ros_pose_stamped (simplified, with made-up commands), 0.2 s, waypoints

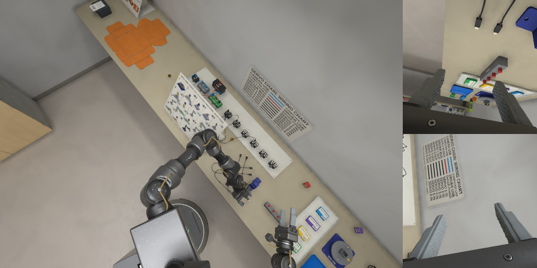R 568 -47 1310, 66 74 -13, 15 5 99, 72. L 512 46 943, 22 -63 -75, 94 34 -1, 72. Base. Camera 170 166 2284, 19 27 -94, 91 -42 6
right_pose: {position: {x: 0.5680, y: -0.0467, z: 1.3103}, orientation: {x: 0.294, y: 0.693, z: 0.624, w: 0.209}}
right_gripper: {position: 0.0719}
left_pose: {position: {x: 0.5118, y: 0.0461, z: 0.9429}, orientation: {x: 0.538, y: 0.764, z: -0.208, w: 0.290}}
left_gripper: {position: 0.0717}
base: {forward: 0.0000, left: 0.0000, turn_left: 0.000}

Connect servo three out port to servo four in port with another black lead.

right_pose: {position: {x: 0.5679, y: -0.0470, z: 1.3102}, orientation: {x: 0.294, y: 0.693, z: 0.625, w: 0.209}}
left_pose: {position: {x: 0.5108, y: 0.0462, z: 0.8945}, orientation: {x: 0.537, y: 0.764, z: -0.207, w: 0.291}}
